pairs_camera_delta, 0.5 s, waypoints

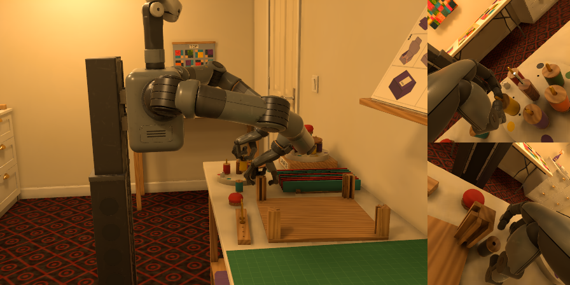R 175 154 1624, 2 98 22, -97 -3 24, 29, tips 17 15 108, 27 78 109, 6 44 75, -13 40 66. L 116 73 1797, -9 97 23, 99 10 -4, 0, tips 17 -36 107, 24 -52 108, 6 -45 64, -13 -42 57. Base. Camera 560, -2 -98 -22

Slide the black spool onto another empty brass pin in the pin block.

R: position x=-1 y=+24 z=+5 grip=+1 thumb thumb_x=+0 thumb_y=+0 thumb_z=+0 index index_x=+0 index_y=+0 index_z=+0 middle middle_x=+0 middle_y=+0 middle_z=+0 ring ring_x=+0 ring_y=+0 ring_z=+0 | L: position x=+1 y=+3 z=-1 rotation rx=-0.3 ry=+0.7 rz=-2.9 thumb thumb_x=+2 thumb_y=-4 thumb_z=-2 index index_x=+0 index_y=+4 index_z=-2 middle middle_x=+0 middle_y=+0 middle_z=+0 ring ring_x=+0 ring_y=+0 ring_z=+0 | base forward=+0 left=+0 turn_left=+0.0
